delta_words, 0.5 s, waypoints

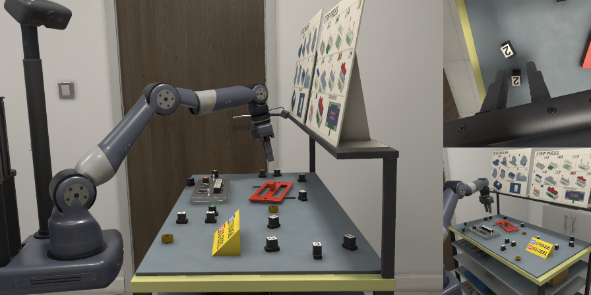R 156 259 1489, 20 98 7, 10 5 -99, 28. Base. Camera 342, -1 15 99, 100 4 0

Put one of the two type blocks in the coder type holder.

R right 26 down 23 away 15 tipnear 2 ccw 11 tipright 2
